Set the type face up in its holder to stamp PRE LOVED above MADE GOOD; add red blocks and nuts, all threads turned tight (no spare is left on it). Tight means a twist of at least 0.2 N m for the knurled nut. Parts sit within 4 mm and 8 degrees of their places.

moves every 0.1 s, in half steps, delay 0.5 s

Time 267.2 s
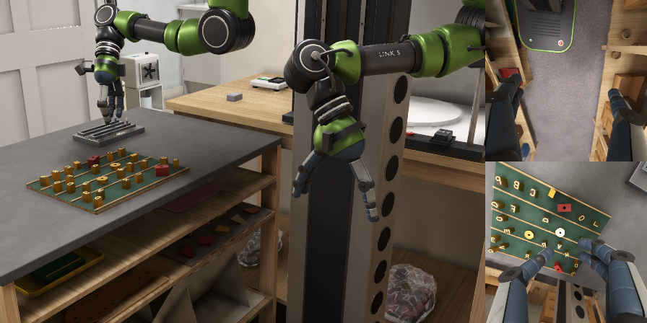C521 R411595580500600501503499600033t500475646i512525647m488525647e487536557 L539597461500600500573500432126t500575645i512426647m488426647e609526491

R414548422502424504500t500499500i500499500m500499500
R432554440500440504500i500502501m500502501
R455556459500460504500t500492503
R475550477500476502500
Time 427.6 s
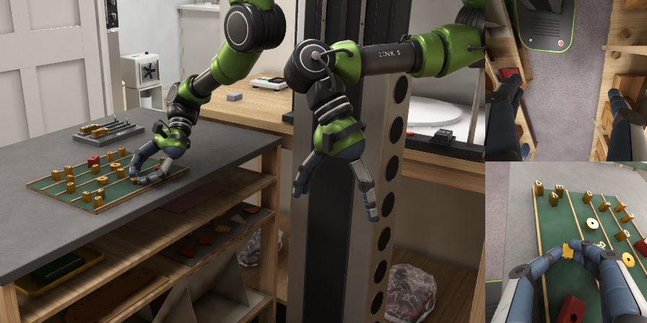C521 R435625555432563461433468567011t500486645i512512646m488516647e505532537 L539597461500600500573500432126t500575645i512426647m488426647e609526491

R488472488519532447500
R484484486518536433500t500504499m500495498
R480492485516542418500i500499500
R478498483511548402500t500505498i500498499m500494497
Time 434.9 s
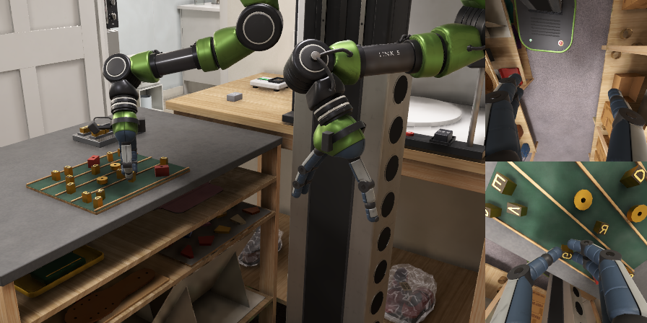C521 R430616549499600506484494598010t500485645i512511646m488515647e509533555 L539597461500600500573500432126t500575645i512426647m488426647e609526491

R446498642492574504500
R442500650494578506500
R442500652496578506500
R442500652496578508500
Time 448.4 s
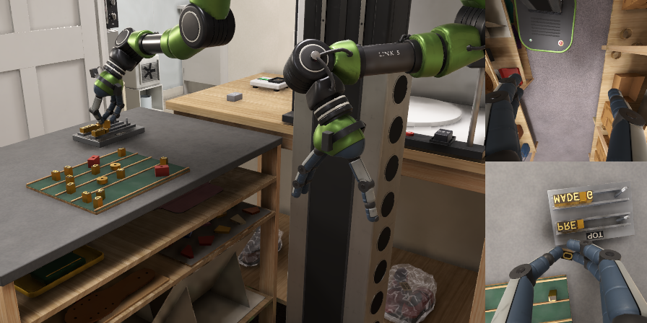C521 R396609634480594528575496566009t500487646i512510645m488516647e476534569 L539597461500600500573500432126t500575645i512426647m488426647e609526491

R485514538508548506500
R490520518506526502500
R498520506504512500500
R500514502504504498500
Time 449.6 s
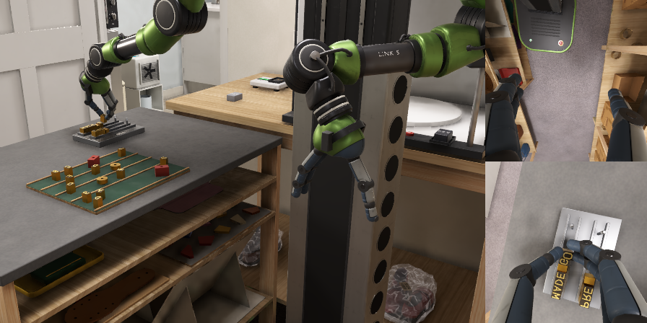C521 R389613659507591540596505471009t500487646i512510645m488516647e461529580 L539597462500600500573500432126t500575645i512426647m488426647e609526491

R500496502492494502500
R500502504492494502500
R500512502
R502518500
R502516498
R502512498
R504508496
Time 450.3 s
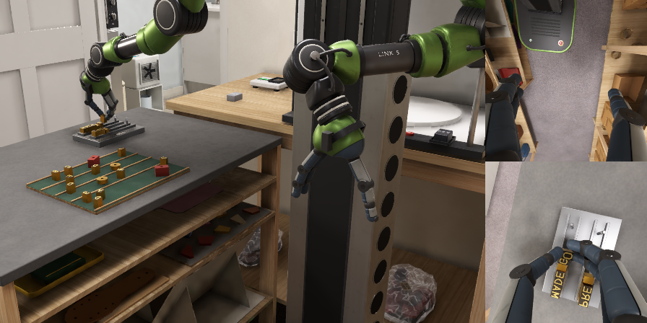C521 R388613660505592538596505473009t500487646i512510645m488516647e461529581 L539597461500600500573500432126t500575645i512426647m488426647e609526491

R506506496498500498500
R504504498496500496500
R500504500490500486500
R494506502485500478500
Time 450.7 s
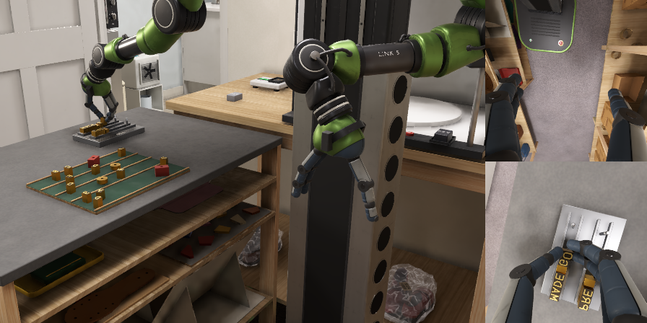C521 R388616660505593537596505474009t500487646i512510645m488516647e460528582 L539597462500600500573500432126t500575645i512426647m488426647e609526491

R490508502481500475500t500502499i500501500m500495498
R490508502481500475500m500496498
R492506500485500480500
R496502498492500486500
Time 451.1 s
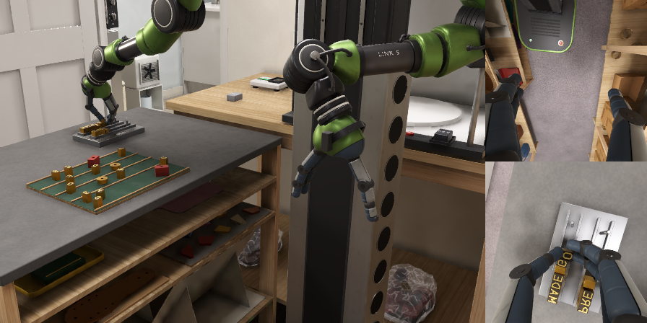C521 R389617659506593535597503474009t500487646i512510645m488516647e459527584 L539597461500600500573500432126t500575645i512426647m488426647e609526491

hold
R502498496498500498500
hold
R502500498
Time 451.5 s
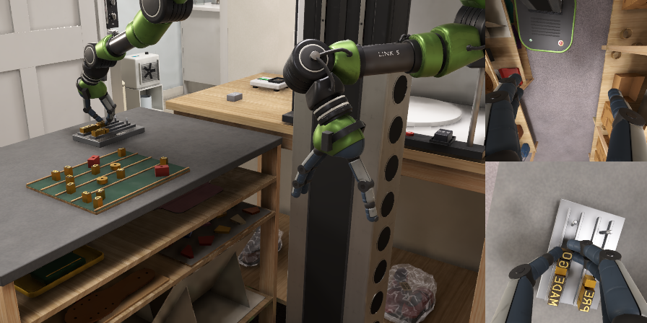C521 R387619660520595526596487475010t500486646i512510645m488515647e448519592 L539597462500600500573500432126t500575645i512426647m488426647e609526491

hold
hold
Rt500504499
Rt500502499m500498499
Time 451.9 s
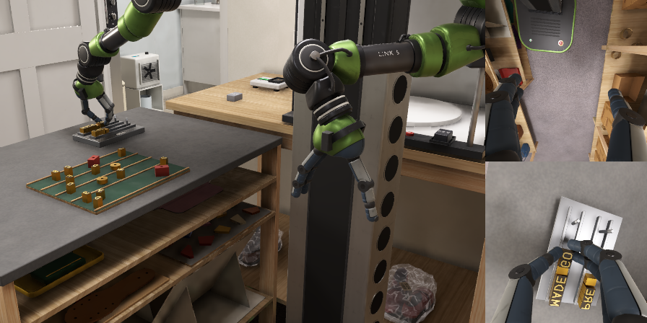C521 R387619660524594524595482475010t500486646i512510645m488516646e446517594 L539597462500600500573500432126t500575645i512426647m488426647e609526491

Rt500499500m500499500
Rt500498500i500502500m500502500
Rt500497500i500503500m500503500
Rt500496500i500505500m500504500
hold
Rt500497500i500504501m500501500
Ri500504501
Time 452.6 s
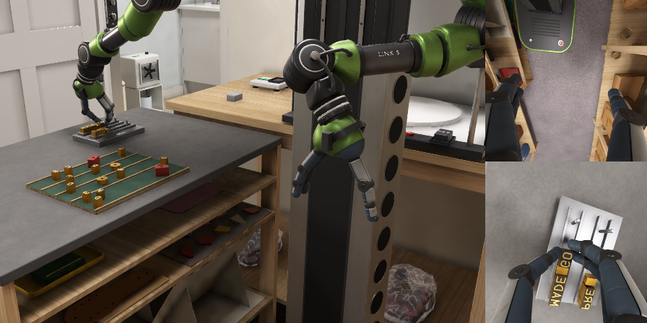C521 R387620660524594523595482475012t500485646i512511645m488516646e445517594 L539597462500600500573500432126t500575645i512426647m488426647e609526491

hold
hold
hold
R502488500
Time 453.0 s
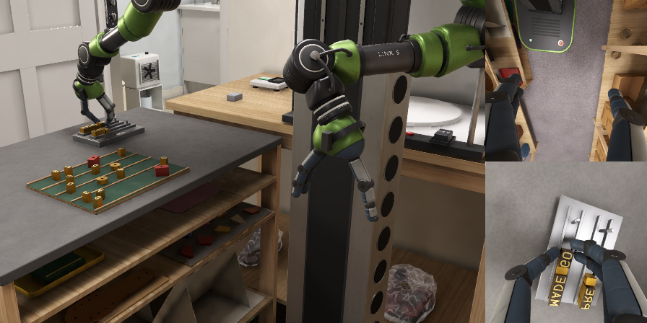C521 R387620659524594523595482475021t500480646i512517646m488520646e445517594 L539597461500600500573500432126t500575645i512426647m488426647e609526491

R502476500500500502500
R502460498i500501500
R506454496498496502500
R512462486498484502500
R523476475496466502500
R539490455496440502500
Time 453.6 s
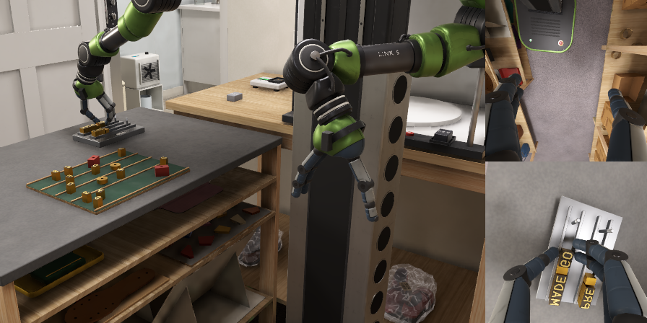C521 R387618660523594523595483475022t500480646i512518646m488520646e446518593 L539597462500600500573500432126t500575645i512426647m488426647e609526491

R552496439496416502500
R566498420494394500500
R576498408494378498500
R581498398494366498500
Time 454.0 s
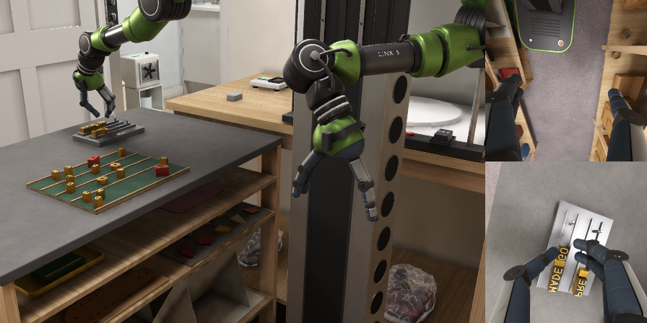C521 R389612657519595524598484487023t500480646i512519646m488520646e453524588 L539597461500600500573500432126t500575645i512426647m488426647e609526491

R585498394494362498500
R585498394496360496500
R585500396498360494500
R585502396500360492500
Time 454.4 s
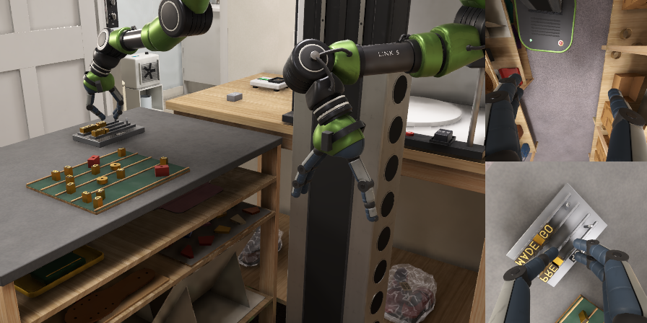C521 R398612646506596528591483537023t500480646i512519646m488520646e468531577 L539597461500600500573500432126t500575645i512426647m488426647e609526491

R585502396502360492500
R585500396504362494500
R585500396504362494500
R585500396504362496500
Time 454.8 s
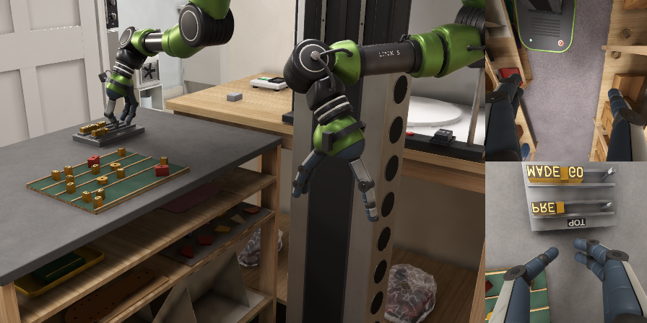C521 R411611628485596523536483592023t500480646i512519646m488520646e479535567 L539597461500600500573500432126t500575645i512426647m488426647e609526491

R583500398504364496500
R579500400502370494500
R573502406500378492500
R562504420498396492500
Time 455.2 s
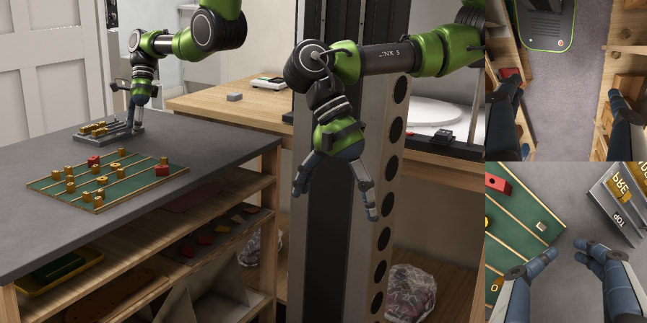C521 R425611610474596509458481589023t500480646i512519646m488520646e487536558 L539597461500600500573500432126t500575645i512426647m488426647e609526491

R548510439498416492500
R533522459500442492500
R519532475500466492500
R510532488500484494500
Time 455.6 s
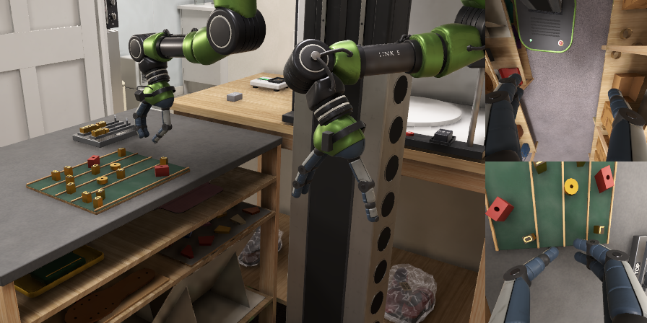C521 R438611593477597491408481534023t500480646i512519646m488520646e498535548 L539597461500600500573500432126t500575645i512426647m488426647e609526491

R504524496500494496500
R500514500
hold
hold
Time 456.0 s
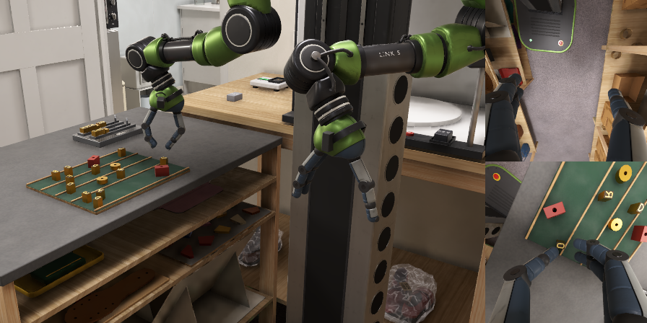C521 R446614584487598483401486495023t500480646i512519646m488520646e504534546 L539597461500600500573500432126t500575645i512426647m488426647e609526491

hold
hold
hold
hold
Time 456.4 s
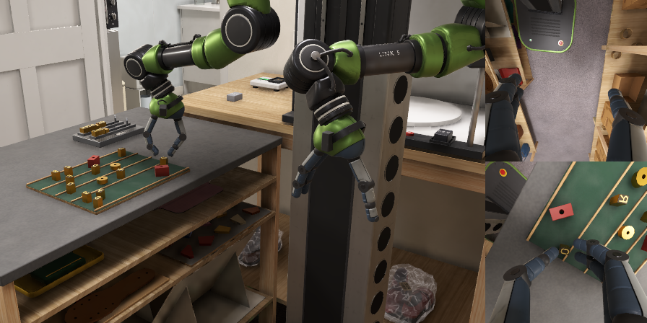C521 R446618584489598483401488493023t500480646i512519646m488520646e503534547 L539597461500600500573500432126t500575645i512426647m488426647e609526491

hold
hold
R500500500
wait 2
R500504502500500498500
R500510502
R500520502
R500526500t500505499i500497500m500496500
R500524500t500506499i500496500
R500520500t500505500m500496500
Rt500504500i500496500m500495500
Rt500499500i500499500m500498500
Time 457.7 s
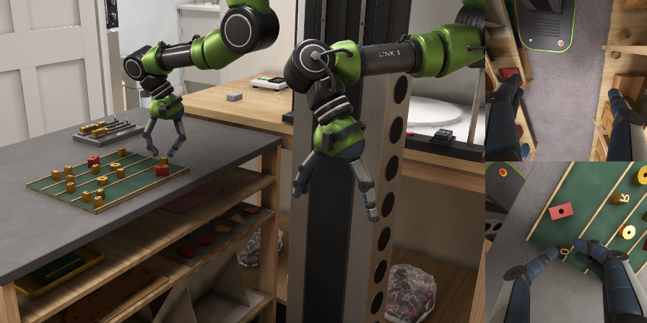C521 R446619584490598483401488493023t500480646i512519646m488520646e502534548 L539597461500600500573500432126t500575645i512426647m488426647e609526491

Rt500502499i500499500
Rt500503498m500499499
Rt500505499i500498500m500498499
Rm500497499
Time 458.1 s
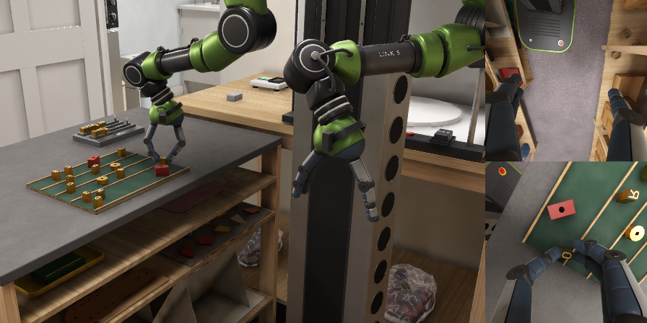C521 R446623584490598482401489493014t500485645i512516646m488516646e501534549 L539597461500600500573500432126t500575645i512426647m488426647e609526491

hold
Rt500503499i500499499
R500494500500500502500m500496499
R500484500500500506500
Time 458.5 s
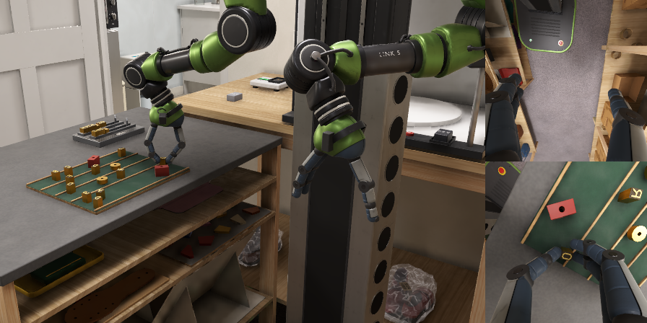C521 R446623584490598483401488493013t500485645i512514646m488515647e501534549 L539597461500600500573500432126t500575645i512426647m488426647e609526491

R500468500500502510500
R500454502500502512500
R498444506500512512500t500501500i500501501
R490438516500526510500
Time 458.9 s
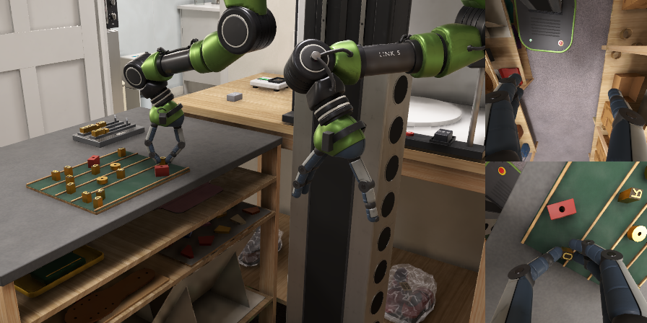C521 R446623584490598483401488493011t500486645i512512645m488516647e501534548 L539597461500600500573500432126t500575645i512426647m488426647e609526491

R479446531498550508500
R463462551498576506500t500503499i500499500
R450480569498602504500
R438492586498624502500t500504499
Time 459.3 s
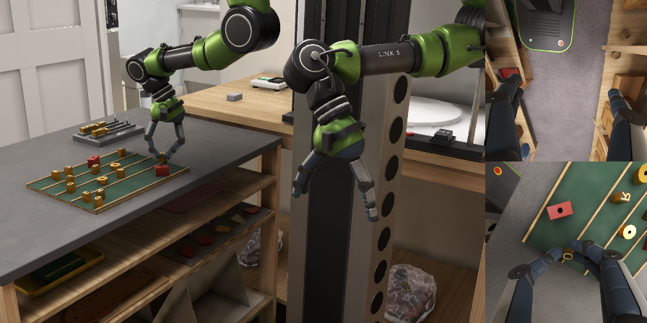C521 R445617584484597483402483494011t500486645i512512645m488516647e505533545 L539597461500600500573500432126t500575645i512426647m488426647e609526491

R431498598494636498500t500503499
R425498604490642496500
R425498608486642496500
R425498608482642498500m500495499
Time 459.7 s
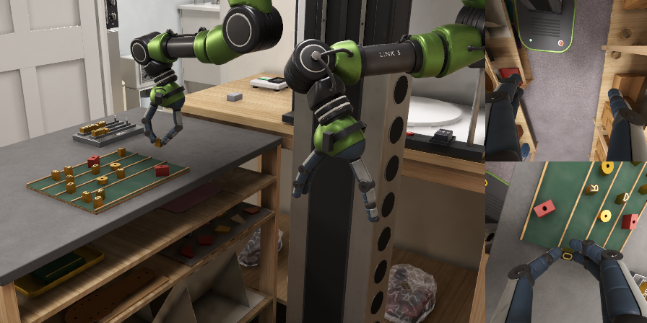C521 R441609590475596489405478524012t500486645i512513646m488515647e501534545 L539597461500600500573500432126t500575645i512426647m488426647e609526491

R425498608480638501500t500504499i500499500
R425498608480636505500m500494498
R425498608482634508500
R427498608486634512500
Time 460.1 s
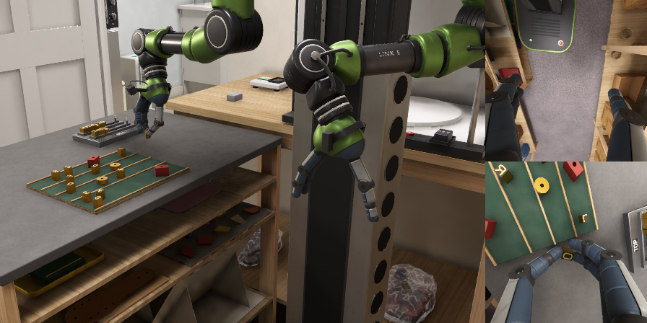C521 R429609606474596507450481585011t500486645i512512646m488516647e489536556 L539597461500600500573500432126t500575645i512426647m488426647e609526491

R427498608488634516500
R427498608492634518500
R427498606496630518500
R429498602500624516500
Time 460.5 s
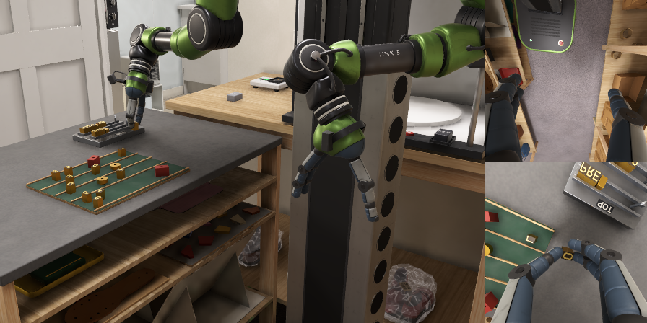C521 R416609625483598513527492596010t500486645i512511646m488516647e480535568 L539597461500600500573500432126t500575645i512426647m488426647e609526491

R436500590504610514500
R446500576506592512500
R459508555506568508500
R475516535506542506500
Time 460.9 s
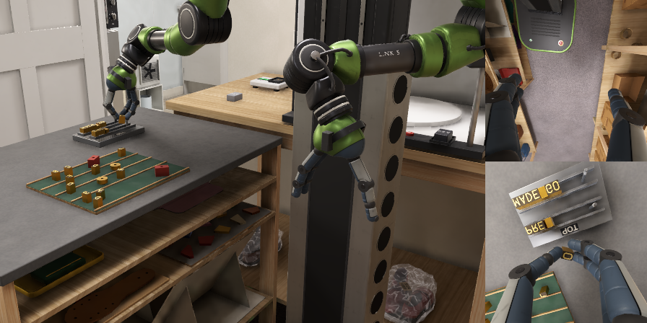C521 R403609644488598518587502549010t500486646i512511646m488515647e474533576 L539597462500600500573500432126t500575645i512426647m488426647e609526491

R488522518504522504500
R496522506
R500514500t500503499
R502508498
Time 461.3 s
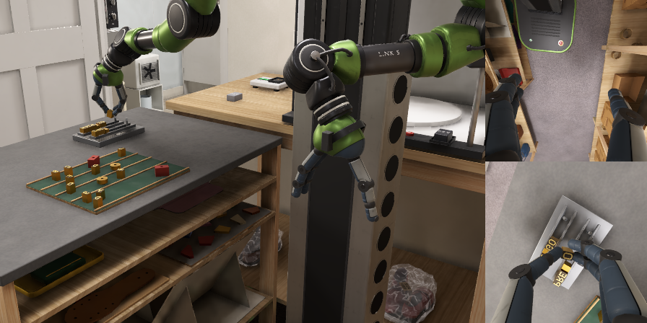C521 R393609659494597524599509488010t500486646i512511646m488515647e466530582 L539597462500600500573500432126t500575645i512426647m488426647e609526491

R502502498502500500500
hold
hold
hold
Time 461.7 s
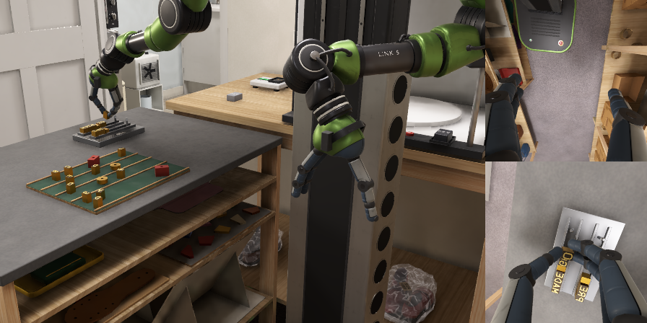C521 R390613662496596526596511475010t500486646i512511646m488515647e463528584 L539597462500600500573500432126t500575645i512426647m488426647e609526491

hold
hold
hold
hold
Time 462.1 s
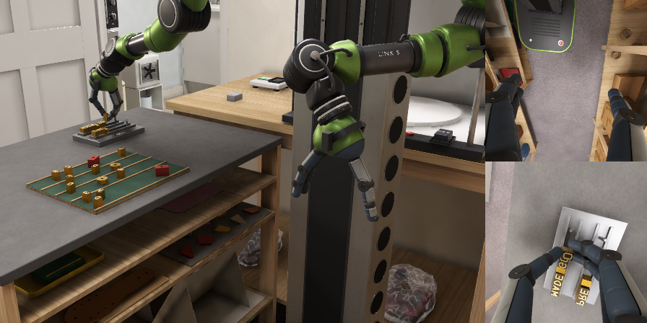C521 R390614662496596527596511475010t500486646i512511646m488515647e463528584 L539597462500600500573500432126t500575645i512426647m488426647e609526491

R502496498
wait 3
R500496502498496498500
R498496504496492494500
R498504504496492494500
R500514502
R502520498
R502516500
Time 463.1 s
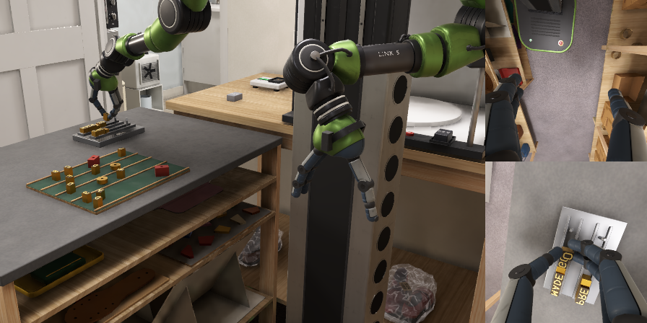C521 R390614662496596527596511475010t500486646i512511646m488515647e463528584 L539597462500600500573500432126t500575645i512426647m488426647e609526491

R502510498
R504508496
R506506496498500498500
R504506496496500494500
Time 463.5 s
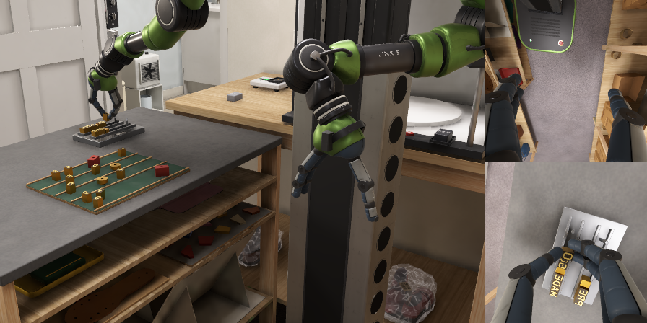C521 R390616663498597525597508478010t500486646i512511646m488515647e461527587 L539597462500600500573500432126t500575645i512426647m488426647e609526491

R498504500490500486500
R494508502483500478500
R492508504481500475500
R492506502481500475500
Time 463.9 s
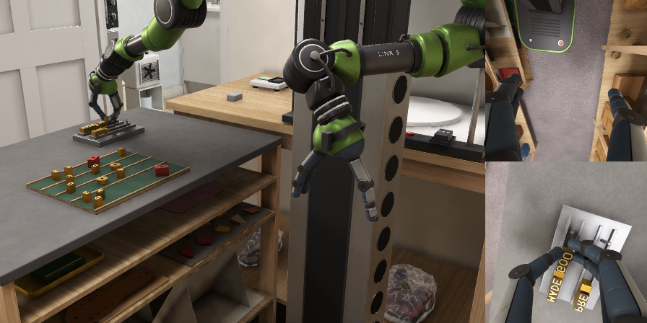C521 R390618662498597524597508478010t500486646i512511646m488515647e461526587 L539597462500600500573500432126t500575645i512426647m488426647e609526491

R492504500485500480500
R496502496492500486500
hold
hold
